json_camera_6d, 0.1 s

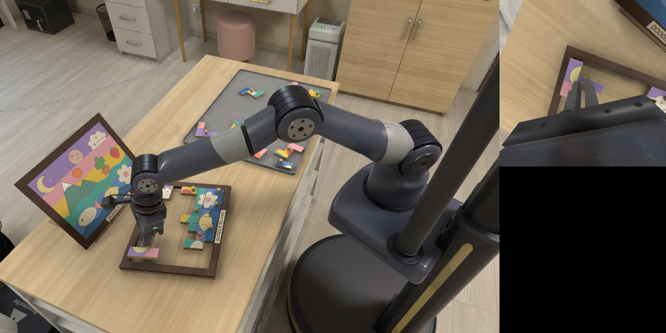R -267 186 896, -21 76 61, -50 -62 60, 10. Base. Camera 1645, 0 -69 -72
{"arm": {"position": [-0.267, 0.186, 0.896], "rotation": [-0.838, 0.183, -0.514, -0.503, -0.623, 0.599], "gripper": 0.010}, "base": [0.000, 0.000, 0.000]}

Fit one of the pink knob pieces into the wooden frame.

{"arm": {"position": [-0.267, 0.190, 0.901], "rotation": [-0.841, 0.180, -0.511, -0.499, -0.625, 0.601], "gripper": 0.000}, "base": [0.000, 0.000, 0.000]}
